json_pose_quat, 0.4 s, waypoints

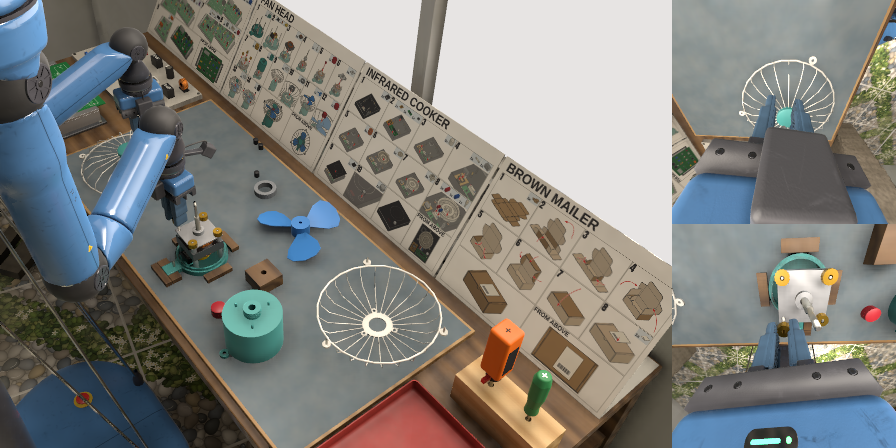R 352 -23 129, 0 1 -100, 15 -99 -1, 17. L 420 228 149, 0 0 -100, -99 14 0, 24. Base. Camera -72 -1022 1131, 46 55 -70, 78 -62 3
{"right": {"position": [0.352, -0.023, 0.129], "rotation": [0.003, -0.997, -0.077, -0.001], "gripper": 0.017}, "left": {"position": [0.420, 0.228, 0.149], "rotation": [0.000, 0.657, -0.754, 0.002], "gripper": 0.024}, "base": [0.000, 0.000, 0.000]}

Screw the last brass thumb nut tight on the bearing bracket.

{"right": {"position": [0.352, -0.022, 0.124], "rotation": [0.003, -0.997, -0.075, -0.002], "gripper": 0.000}}
